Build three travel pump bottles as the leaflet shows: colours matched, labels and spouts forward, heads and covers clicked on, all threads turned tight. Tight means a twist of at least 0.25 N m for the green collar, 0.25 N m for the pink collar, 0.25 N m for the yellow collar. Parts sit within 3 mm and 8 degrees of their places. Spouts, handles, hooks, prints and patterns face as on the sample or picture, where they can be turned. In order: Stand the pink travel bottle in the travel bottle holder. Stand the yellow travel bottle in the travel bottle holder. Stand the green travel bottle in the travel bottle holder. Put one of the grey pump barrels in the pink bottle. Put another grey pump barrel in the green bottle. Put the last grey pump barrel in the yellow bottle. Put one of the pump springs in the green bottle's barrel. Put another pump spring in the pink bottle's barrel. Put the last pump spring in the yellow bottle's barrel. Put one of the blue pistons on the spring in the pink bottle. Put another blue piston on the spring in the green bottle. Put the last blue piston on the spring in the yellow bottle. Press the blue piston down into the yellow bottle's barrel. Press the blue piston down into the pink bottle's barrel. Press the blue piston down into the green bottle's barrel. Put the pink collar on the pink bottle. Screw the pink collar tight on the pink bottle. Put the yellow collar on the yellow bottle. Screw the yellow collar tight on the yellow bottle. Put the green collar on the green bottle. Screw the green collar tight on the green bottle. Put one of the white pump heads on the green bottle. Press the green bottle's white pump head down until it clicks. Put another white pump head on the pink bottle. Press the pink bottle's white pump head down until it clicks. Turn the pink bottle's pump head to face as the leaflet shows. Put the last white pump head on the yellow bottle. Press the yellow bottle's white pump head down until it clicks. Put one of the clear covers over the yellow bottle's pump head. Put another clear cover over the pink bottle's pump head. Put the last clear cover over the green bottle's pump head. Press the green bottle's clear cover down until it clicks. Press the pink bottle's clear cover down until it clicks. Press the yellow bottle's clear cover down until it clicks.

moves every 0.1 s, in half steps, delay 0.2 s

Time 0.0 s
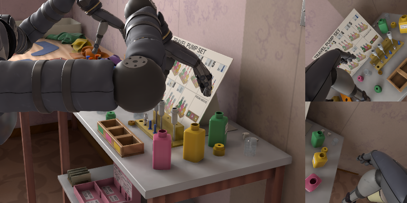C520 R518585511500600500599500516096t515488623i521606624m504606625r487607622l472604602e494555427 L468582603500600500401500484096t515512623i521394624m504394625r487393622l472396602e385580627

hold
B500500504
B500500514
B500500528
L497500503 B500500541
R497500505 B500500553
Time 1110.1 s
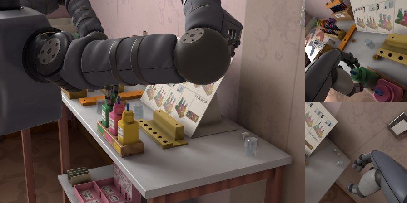C520 R540566523500600500578500562037t515521625i524573625m506573625r490540566l479539560e521543430 L467616584500600500489500401038t515480625i524427625m506427625r490460566l478461560e428538622

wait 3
L500500500501502498500
hold
L500498500500500500500
hold
L500500500
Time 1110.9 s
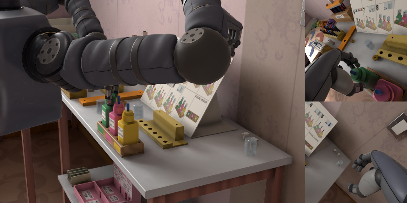C520 R540566523500600500578500562037t515521625i524573625m506573625r490540566l479539560e521543430 L467616584501600501488501401038t515480625i524427625m506427625r490460566l478461560e428538622

hold
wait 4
L500500500498498500500
hold
L500500500500500500500
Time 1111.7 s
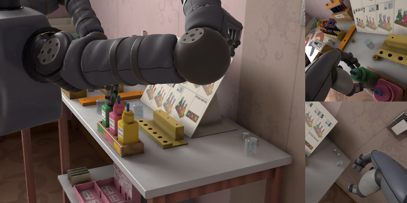C520 R540566523500600500578500562037t515521625i524573625m506573625r490540566l479539560e521543430 L467616584500600500488500401038t515480625i524427625m506427625r490460566l478461560e428538622

hold
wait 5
L498500499
hold
L500500500
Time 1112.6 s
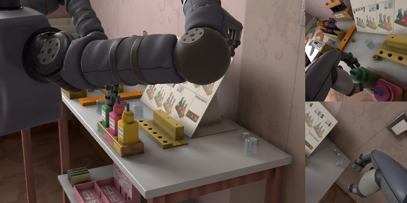C520 R540566523500600500578500562037t515521625i524573625m506573625r490540566l479539560e521543430 L467616584500600500489500401038t515480625i524427625m506427625r490460566l478461560e428538622

hold
hold
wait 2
L500500500500502502500
hold
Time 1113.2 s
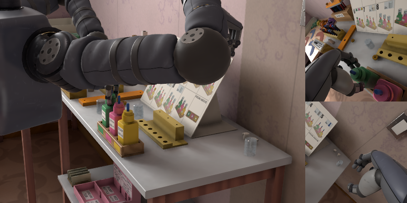C520 R540566523500600500578500562037t515521625i524573625m506573625r490540566l479539560e521543430 L467616584500600500489500401038t515480625i524427625m506427625r490460566l478461560e428538622

L500500502
hold
hold
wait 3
L500498498500498498500
